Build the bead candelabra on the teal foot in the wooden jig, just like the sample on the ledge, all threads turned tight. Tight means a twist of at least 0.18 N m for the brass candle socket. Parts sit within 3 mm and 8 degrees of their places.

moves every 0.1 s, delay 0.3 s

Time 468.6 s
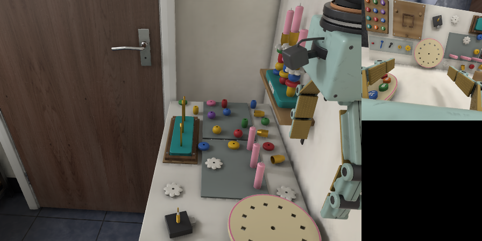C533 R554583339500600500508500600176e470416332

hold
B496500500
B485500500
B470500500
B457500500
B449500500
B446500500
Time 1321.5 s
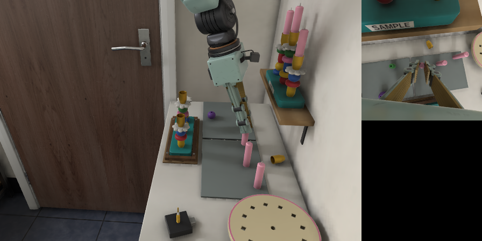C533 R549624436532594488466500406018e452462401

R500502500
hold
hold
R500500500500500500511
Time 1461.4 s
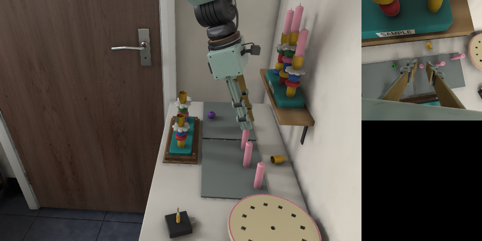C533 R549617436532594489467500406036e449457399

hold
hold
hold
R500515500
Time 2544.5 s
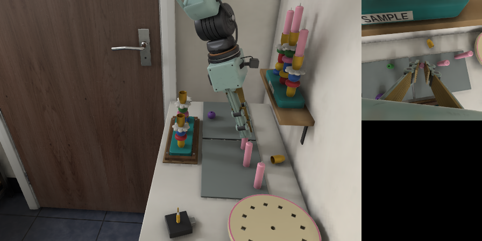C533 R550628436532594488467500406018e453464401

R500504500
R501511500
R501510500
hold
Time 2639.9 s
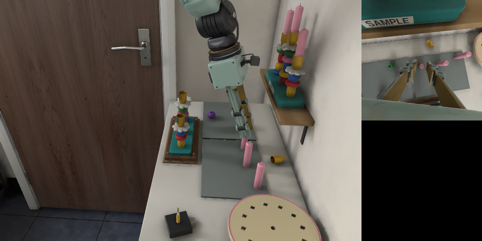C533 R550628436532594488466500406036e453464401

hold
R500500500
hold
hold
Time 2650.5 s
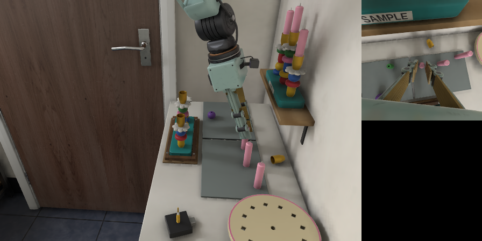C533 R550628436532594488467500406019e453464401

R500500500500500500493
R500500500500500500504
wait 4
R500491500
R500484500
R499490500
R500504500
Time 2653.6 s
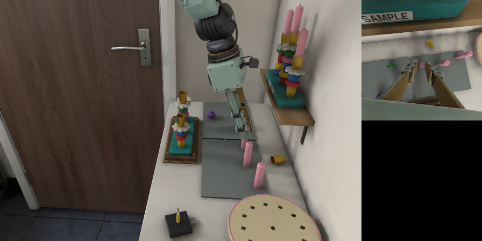C533 R550626436532594488467500406030e452462401

R501494500
hold
R500499500
hold
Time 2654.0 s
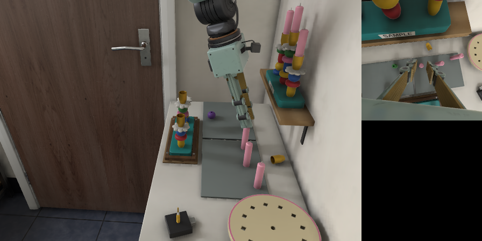C533 R549616436532594489467500406036e449457399

hold
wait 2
R500516500
R500530500
R501533500
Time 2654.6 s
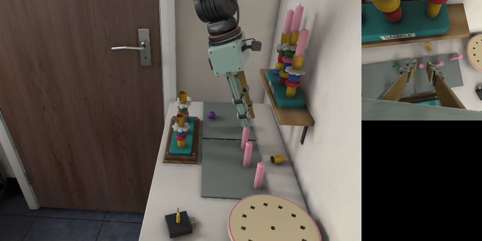C533 R549616436532594488467500406036e449456399

R500522500
R500510500
hold
hold
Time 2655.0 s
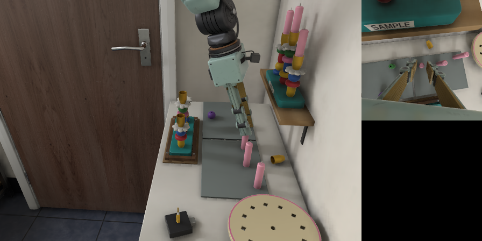C533 R550627436532594488466500406036e453463401

R500500500500500500478
hold
hold
hold
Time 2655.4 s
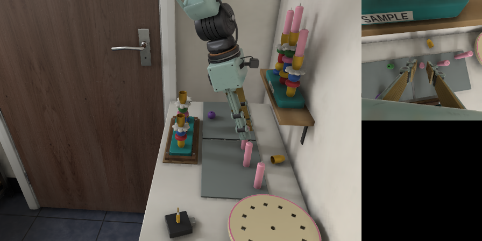C533 R550628436532594488467500406036e453464401

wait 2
R500499500500500500493
R500500500500500500504
hold
R500500500
hold
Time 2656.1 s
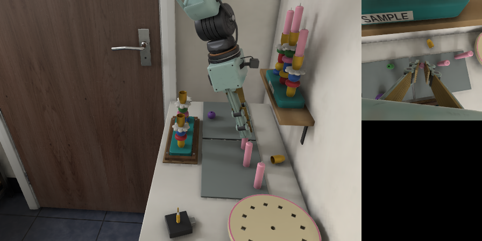C533 R550628436532594488466500406018e453464401

hold
hold
R500491500
R500484500
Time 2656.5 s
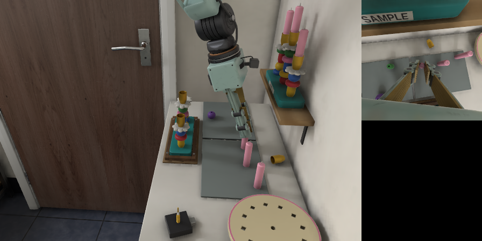C533 R550628436532594488466500406018e453464401

R499490500
R501505500
R501512500
R500510500
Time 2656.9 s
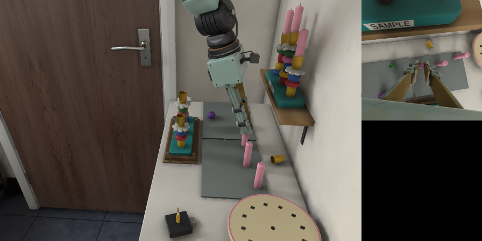C533 R549624436532594488466500406018e451461401

R500506501
hold
hold
hold
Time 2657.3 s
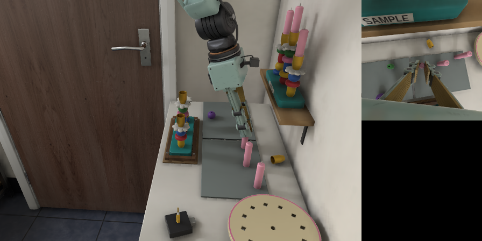C533 R550628436532594488466500406018e453464401

R500500499500500500511
hold
R500500500
hold
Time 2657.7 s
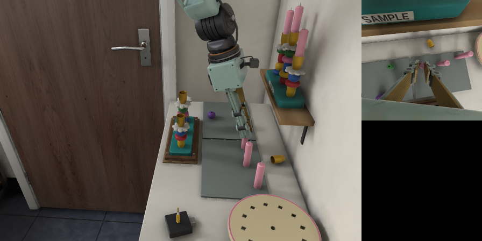C533 R550628436532594488466500406023e453464401

hold
hold
R500483500
R499468500500500500506
R498466500
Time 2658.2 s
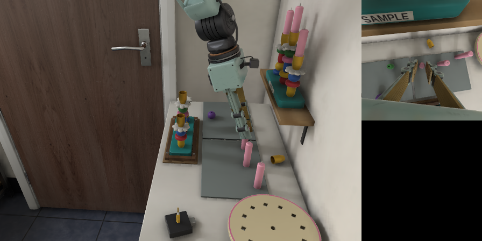C533 R550628436532594488466500406030e453464401

R500480500
R500492500500500501500
hold
hold
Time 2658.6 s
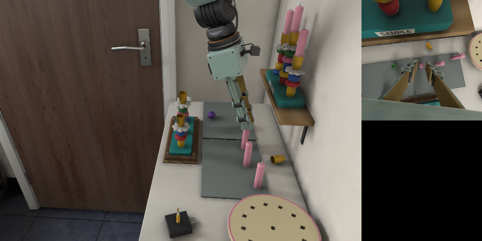C533 R549617436533594489467500406036e449457399

hold
hold
hold
R501516500
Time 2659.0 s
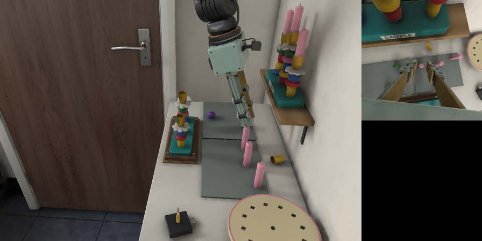C533 R549616436532594489467500406036e449456399

R501530500
R501533500
R500522499
R500510500
hold
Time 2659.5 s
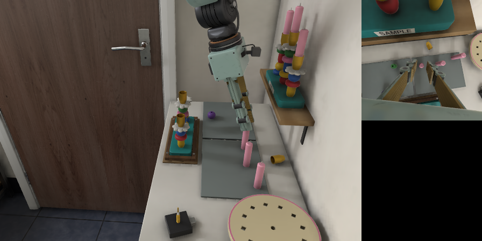C533 R550625436532594488466500406036e452462401

hold
R499499500500500500478
hold
R500500500
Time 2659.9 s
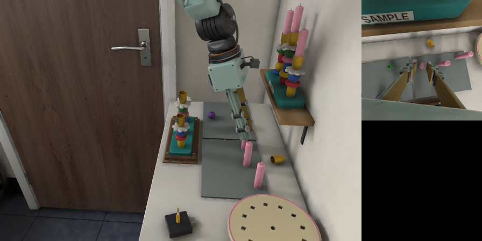C533 R550628436532594489467500406036e453464401

hold
hold
hold
R500500500500500500493
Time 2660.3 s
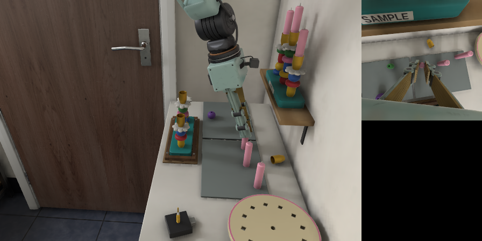C533 R550628436532594489467500406019e453464401

R500500500500500500504
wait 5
R500491500
R500484500
R499490500
R500504500
R500512500
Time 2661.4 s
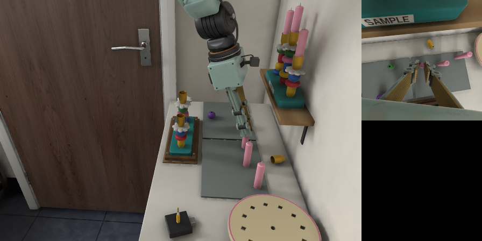C533 R550624436532594489467500406018e452462401

R500510500
R500506500
hold
hold
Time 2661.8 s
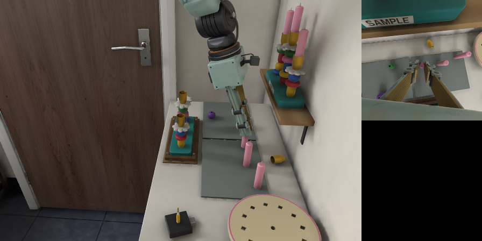C533 R549628436532594488467500406018e453464401

hold
R500501500500500500511
hold
hold
hold
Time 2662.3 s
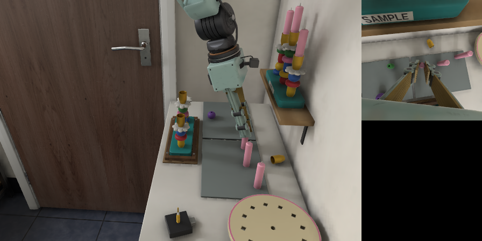C533 R549628436532594489467500406018e453464401

hold
hold
R500483500
R500468500500500500506
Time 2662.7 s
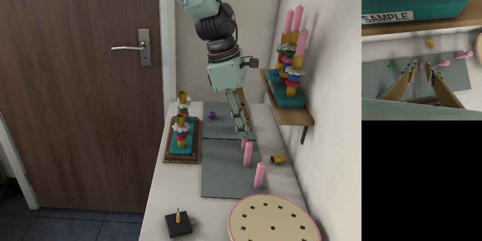C533 R549628436532594489467500406030e453464401

R500467500
R501480500
R500493500
hold
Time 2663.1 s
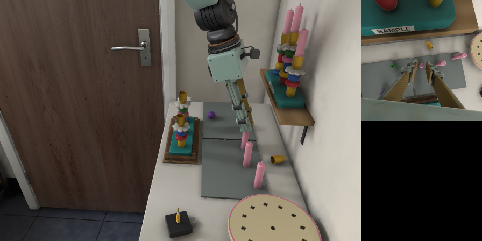C533 R549618436533594489467501406036e449458399

hold
hold
hold
hold
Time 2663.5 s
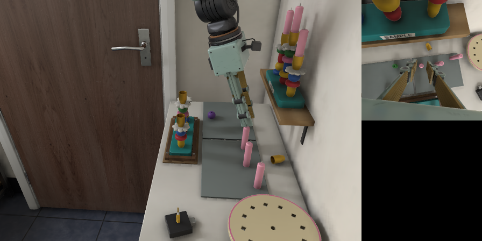C533 R549616436532594489467500406036e449457399

R501515500
R501529500
R501533499
R499522499
R500510500
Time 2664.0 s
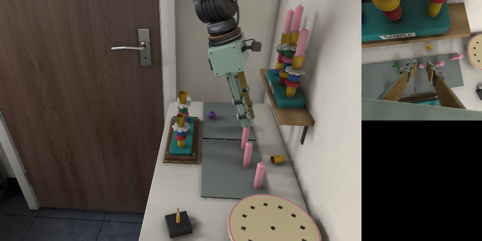C533 R550620436532594489467500406036e451460400

hold
hold
R499499500500500500478
hold
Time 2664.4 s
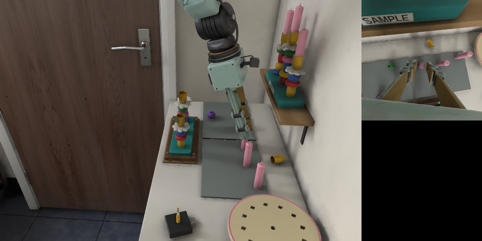C533 R550628436532594488467500406036e453464401

R500500500
hold
hold
hold
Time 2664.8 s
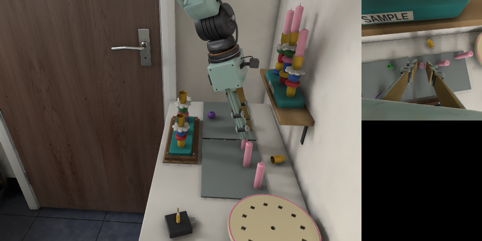C533 R550628436532594488467500406019e453464401

R500500500500500500493
R500500500500500500504
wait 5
R500491500
R500484500
R499490500
R500504500
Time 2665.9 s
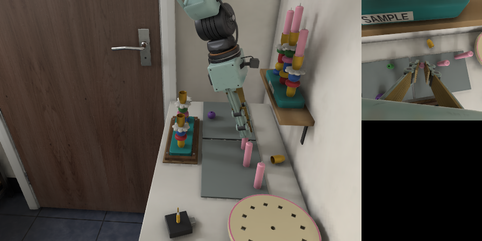C533 R550628436532594488467500406018e452463401

R501512500
R500510500
R500506500
hold
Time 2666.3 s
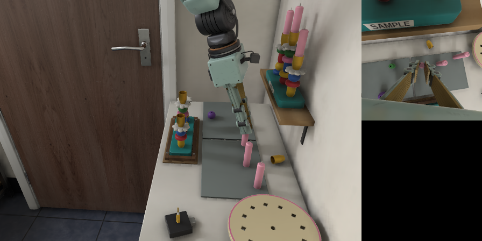C533 R550626436532594488467500406018e452463401

hold
hold
R500501500500500500511
hold
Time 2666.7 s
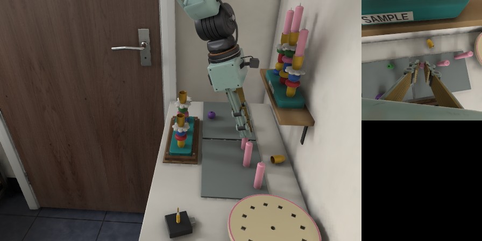C533 R550628436532594488467500406018e453464401

R500500500
hold
hold
hold
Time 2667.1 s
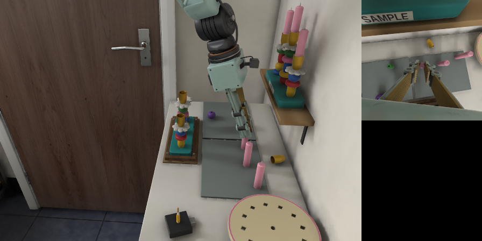C533 R550628436532594488467500406029e453464401

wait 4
R500483500
R500468500500500500506
R499467500
R500481501
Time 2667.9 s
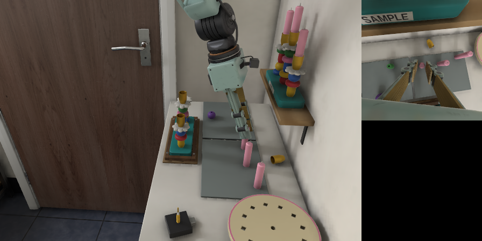C533 R550626436532594488467500406030e452462401

R500493500
hold
hold
hold
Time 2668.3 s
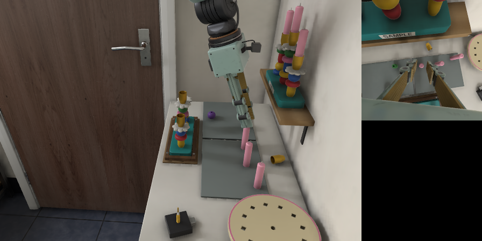C533 R549616436532594489467500406036e449456399

hold
hold
R501515500
R501530500
R501533500
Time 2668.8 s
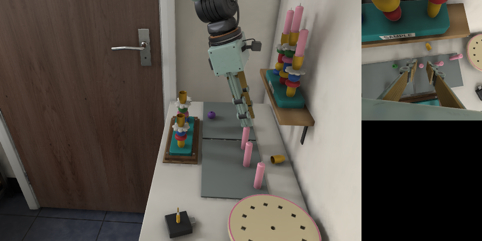C533 R549616436532594489467500406036e449457399

R499522500
R499509500
R500505500
hold
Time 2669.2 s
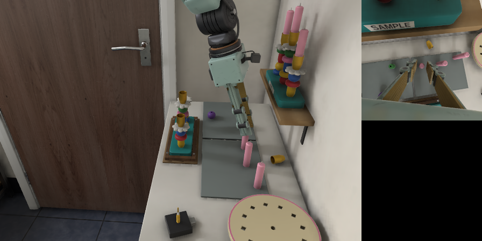C533 R550626436532594488467499406036e453463401

R500500500500500500478
hold
hold
hold
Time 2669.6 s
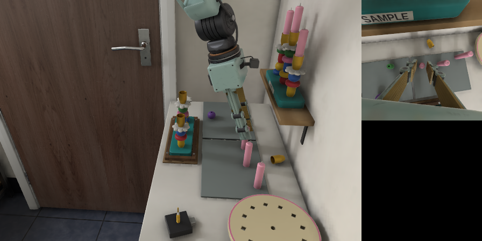C533 R550628436532594488467500406036e453464401

hold
hold
R500500500500500500493
R500500500500500500504
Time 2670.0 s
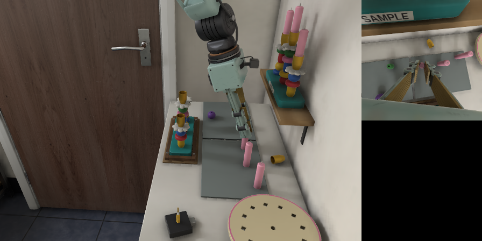C533 R550628436532594488467500406018e453464401

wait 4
R500490500
R500484500
R499490500
R500505500
R501511500500500500500
R501510500
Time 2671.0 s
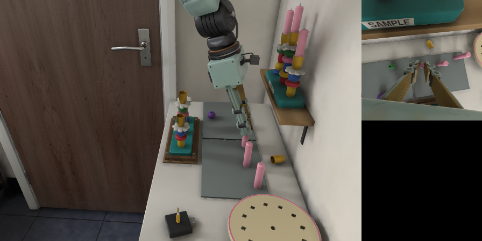C533 R549624436532594489467500406018e452461400

R500506500
R500503500
hold
hold
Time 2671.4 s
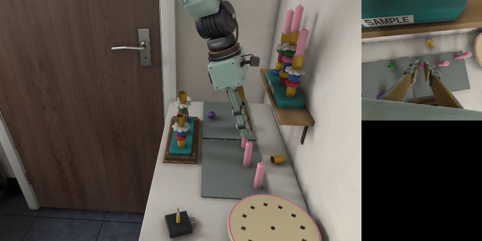C533 R550628436532594488467500406018e453464401

R500500500500500500511
hold
hold
hold
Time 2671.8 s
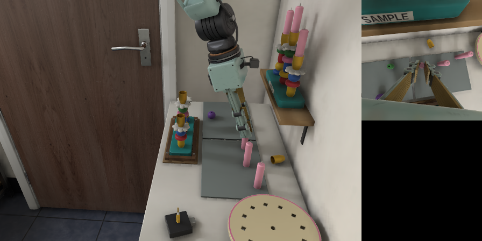C533 R550628436532594489467500406018e453464401

hold
hold
R500483500
R499468500500500500506
R498466500
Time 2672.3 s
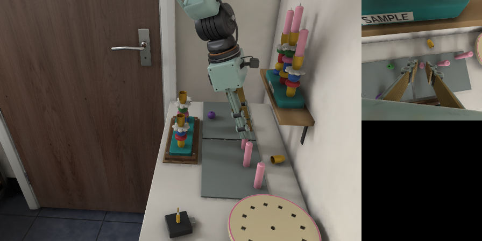C533 R550628436532594489467500406030e453464401

R500480500
R500493500
hold
hold
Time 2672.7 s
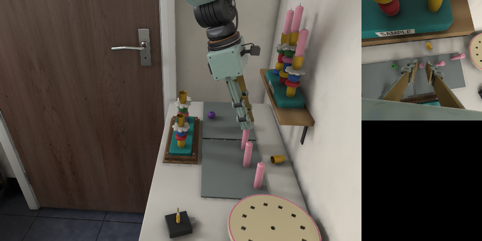C533 R549616436533594489467500406036e449457399

hold
hold
hold
R501515500
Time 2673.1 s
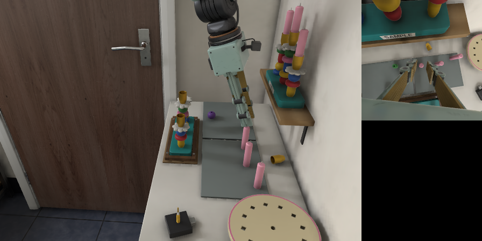C533 R549616436532594489467500406036e449456399

R501530500
R501533500
R500523500
R500510500
hold
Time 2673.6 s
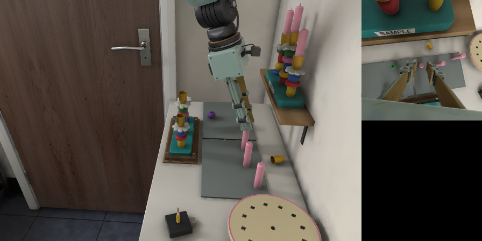C533 R550624436532594488467500406036e452462401

hold
R500499500500500500478
hold
hold
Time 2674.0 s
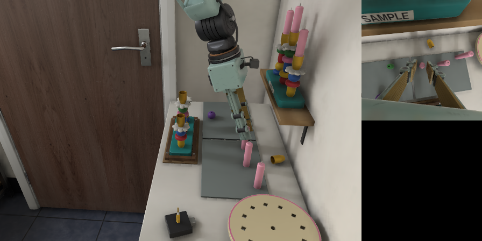C533 R550628436532594489467500406036e453464401

hold
hold
hold
hold
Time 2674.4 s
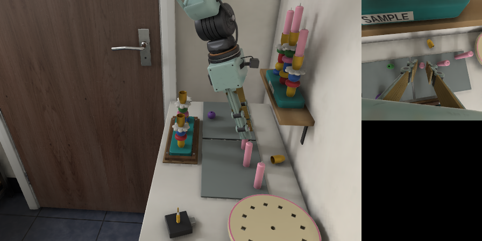C533 R550628436532594488467500406019e453464401

R500500500500500500493
R500500500500500500504
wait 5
R500491500
R500484500
R499490500
R500504500
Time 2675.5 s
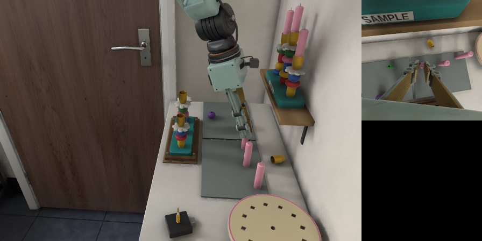C533 R550627436533594489467500406018e452463401

R501512500
R500510500
R500506500
hold
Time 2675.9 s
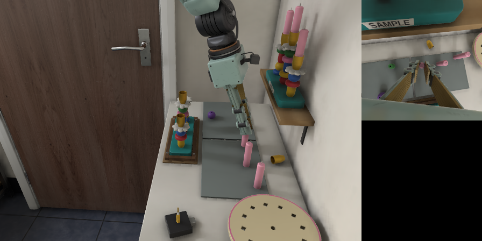C533 R550627436532594488467500406018e452463401

hold
hold
R500500500500500500511
hold
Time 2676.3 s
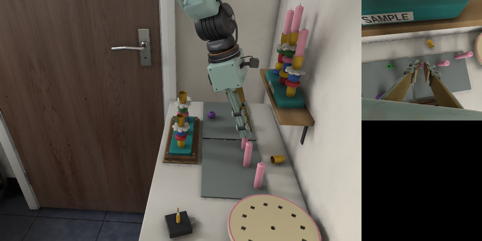C533 R550628436532594489467500406018e453464401

hold
hold
hold
hold
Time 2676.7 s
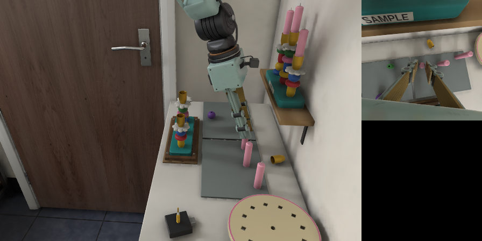C533 R550628436532594489467500406030e453464401

R500483500
R500468500500500500506
R499467500
R500481500500500501500
R500493500
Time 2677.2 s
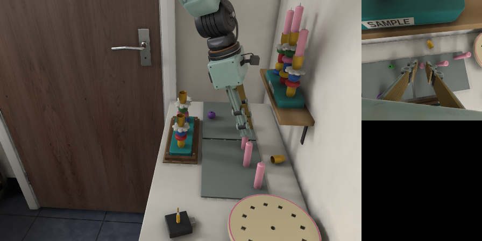C533 R550621436533594489467500406030e450460400

hold
hold
hold
hold
